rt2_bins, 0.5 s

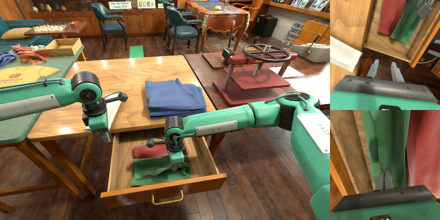R 445 -94 696, -16 0 -99, 99 7 -16, 3. L 517 153 864, 0 0 -100, -98 -18 0, 37. Base. Head -8 42. Camera 138 -11 1308, 73 -10 -67, -14 -99 0

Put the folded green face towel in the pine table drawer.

0 113 131 125 126 142 118 245 128 128 128 128 128 128 170 128 128 128 128 128
